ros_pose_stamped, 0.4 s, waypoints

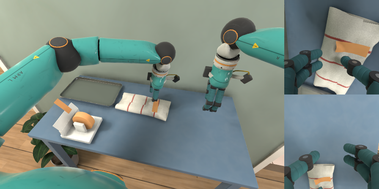R 494 -245 158, -3 0 -100, -100 2 3, 41, tips 0 -30 145, 12 29 146, -12 29 147. L 573 -41 72, 17 13 -98, -97 -16 -19, 31, tips 0 25 146, 12 -24 147, -12 -23 147. Base. Camera 87 -108 539, 70 17 -69, 24 -97 0
right_pose: {position: {x: 0.4936, y: -0.2451, z: 0.1583}, orientation: {x: 0.699, y: -0.715, z: -0.009, w: 0.009}}
right_gripper: {position: 0.0411}
right_thumb: {thumb_x: 0.0000, thumb_y: -0.0295, thumb_z: 0.1450}
right_index: {index_x: 0.0115, index_y: 0.0286, index_z: 0.1464}
right_middle: {middle_x: -0.0115, middle_y: 0.0288, middle_z: 0.1470}
left_pose: {position: {x: 0.5732, y: -0.0411, z: 0.0715}, orientation: {x: -0.762, y: 0.638, z: -0.026, w: 0.105}}
left_gripper: {position: 0.0312}
left_thumb: {thumb_x: 0.0000, thumb_y: 0.0245, thumb_z: 0.1456}
left_index: {index_x: 0.0115, index_y: -0.0240, index_z: 0.1468}
left_middle: {middle_x: -0.0115, middle_y: -0.0235, middle_z: 0.1467}
base: {forward: 0.0000, left: 0.0000, turn_left: 0.000}

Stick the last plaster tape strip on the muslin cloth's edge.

right_pose: {position: {x: 0.4942, y: -0.2442, z: 0.1578}, orientation: {x: 0.699, y: -0.715, z: -0.009, w: 0.009}}
right_gripper: {position: 0.0420}
right_thumb: {thumb_x: 0.0000, thumb_y: -0.0298, thumb_z: 0.1451}
right_index: {index_x: 0.0115, index_y: 0.0286, index_z: 0.1472}
right_middle: {middle_x: -0.0115, middle_y: 0.0287, middle_z: 0.1470}
left_pose: {position: {x: 0.5444, y: -0.0432, z: 0.0678}, orientation: {x: -0.782, y: 0.623, z: -0.013, w: 0.012}}
left_gripper: {position: 0.0293}
left_thumb: {thumb_x: 0.0000, thumb_y: 0.0228, thumb_z: 0.1452}
left_index: {index_x: 0.0115, index_y: -0.0227, index_z: 0.1462}
left_middle: {middle_x: -0.0115, middle_y: -0.0230, middle_z: 0.1468}
base: {forward: -0.0006, left: 0.0002, turn_left: 0.000}
